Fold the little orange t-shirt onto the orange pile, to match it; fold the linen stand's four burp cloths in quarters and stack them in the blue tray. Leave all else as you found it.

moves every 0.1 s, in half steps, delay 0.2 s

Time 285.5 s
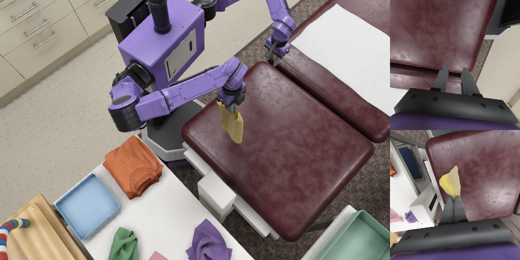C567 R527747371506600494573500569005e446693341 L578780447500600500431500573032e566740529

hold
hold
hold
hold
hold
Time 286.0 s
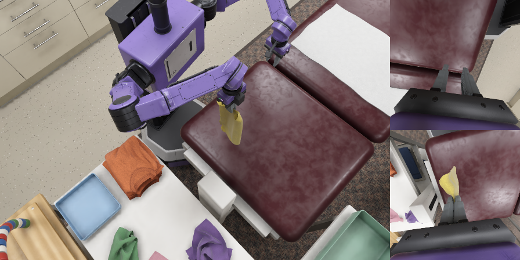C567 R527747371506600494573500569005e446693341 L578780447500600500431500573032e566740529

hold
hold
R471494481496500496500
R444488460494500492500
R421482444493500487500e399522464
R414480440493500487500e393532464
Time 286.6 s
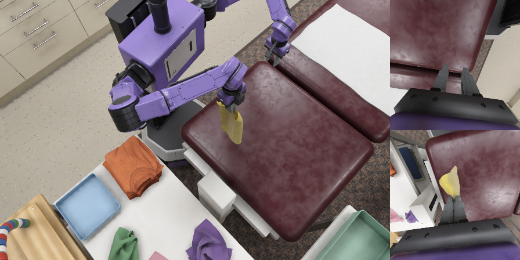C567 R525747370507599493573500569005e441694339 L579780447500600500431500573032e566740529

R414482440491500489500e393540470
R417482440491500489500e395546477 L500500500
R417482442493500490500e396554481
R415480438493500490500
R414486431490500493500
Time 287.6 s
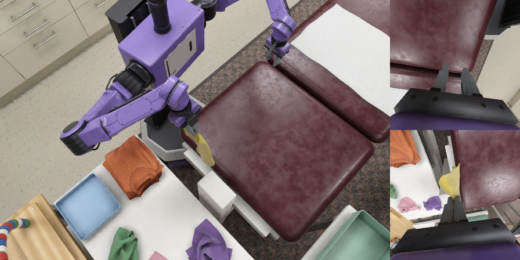C567 R489740342523596481572496569006e400721330 L578780447500600500431500573032e566740529

R420496418489502503500
R426498421489502506500
R432500421490502507500
R433500419492504509500
R433500419492504509500
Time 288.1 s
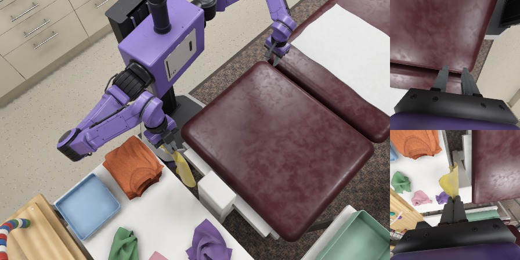C567 R472740325523594474573502569005e390738333 L578780447500600500431500573032e566740529

R433500419490504510500e476530516 Le501500501
R433500419489502509500e474522519
R430498422490502510500e472518520
R421500430493502510500e472514523
R412498438497502511500e462504531
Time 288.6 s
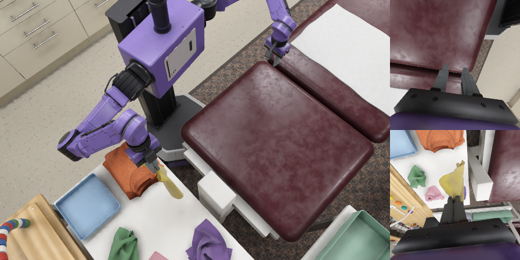C567 R457740308517593468574510567005e385745336 L578780447500600500431500573032e566740529

R403498446500504514500e460496536
R400498448500504514500e460488536
R401498450500502514500e465488533
R401498450502502513500e471490530
R401500450503502514500e474490527
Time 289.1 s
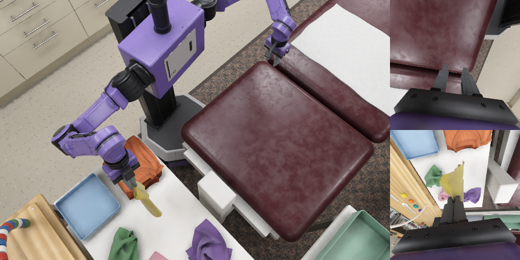C567 R438740296509594467574516566005e377744343 L578780447500600500431500573032e567740529

R400500451502502513500e476486525
R400500451502502513500e482490522
R403500454502502513500e483488517
R407504467503502511500e483490520
R410512481507502510500e478490526
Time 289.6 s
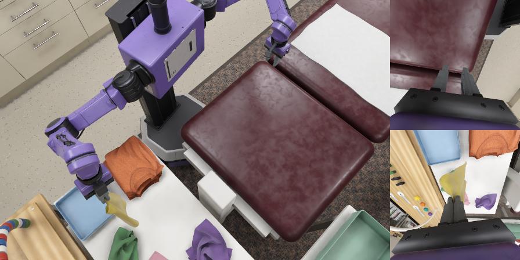C567 R417740286500595469573521565005e373742349 L578780447500600500431500573032e567740529

R414516492509502508500e475492532
R415518496510502507500e475490532
R416518498509502505500e478486534 Le500498500
R416520498510502504500e481484532
R415520499510502504500e484484529
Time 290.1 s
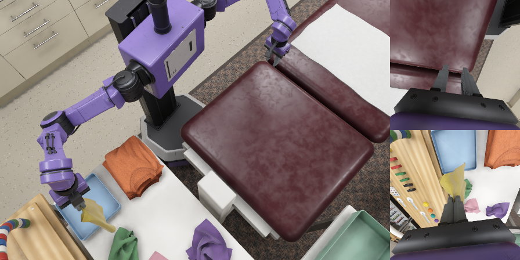C567 R398743282494597475572522566005e368740355 L578780447500600500431500573032e566740529

R414518498511500505500e486480526
R414518498510500507500e488476524
R416516498510500507500e491474521
R416518498509502505500e492474520
R421518499509502505500e495476514
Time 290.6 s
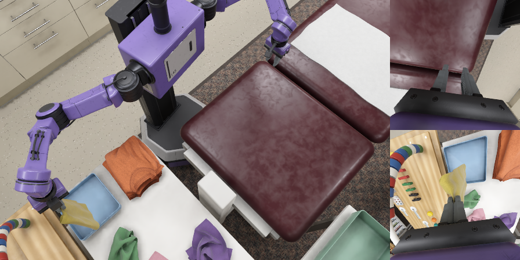C567 R380747282490598483572519567005e365735361 L578780447500600500431500573032e567740529

R443512498e496482513
R470506499503500503500e499492504
hold
hold
hold
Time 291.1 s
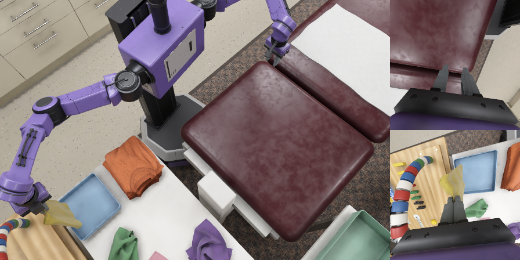C567 R367750281488599488572517567005e365732363 L578780447500600500431500573032e567741529

hold
R501528501503500497500
R506556506506500494500
R516572515507500493500
R527570526507500493500
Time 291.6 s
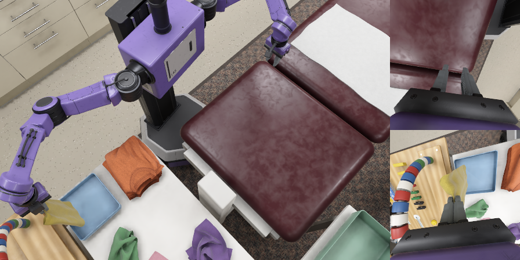C567 R367752281488599489572516568005e364734363 L578780447500600500431500573032e567741529

R536564535507500493500
R542562540507500493500
R542562540507500493500
R540562539508500491500e489526529
R539558537
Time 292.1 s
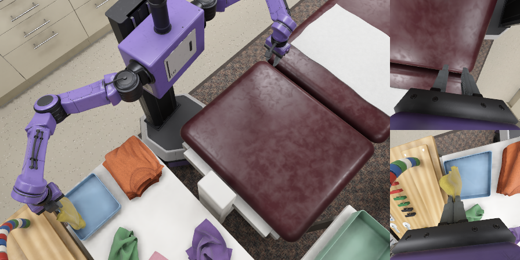C567 R374767287493600493573510568005e361738370 L578780447500600500431500573032e567741529

R538554536506500494500
R536550535504498496500
R535550533504500496500
R533550532504500496500
R533552532504500496500
